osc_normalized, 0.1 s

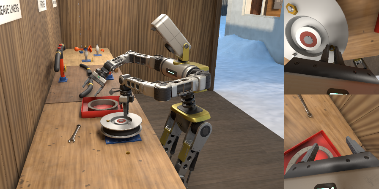R 541 -330 170, 71 5 -71, 58 -61 54, 90. L 421 -4 106, -1 0 -100, -65 -76 0, 16. Base. Camera 1026 1362 753, -44 -84 -33, -89 46 0

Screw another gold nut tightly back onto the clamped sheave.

[0.000, 0.000, 0.000, 0.000, 0.000, 0.000, -0.64, -0.002, -0.002, -0.001, -0.006, -0.010, -0.205, 0.53, 0.000, 0.000, 0.000]
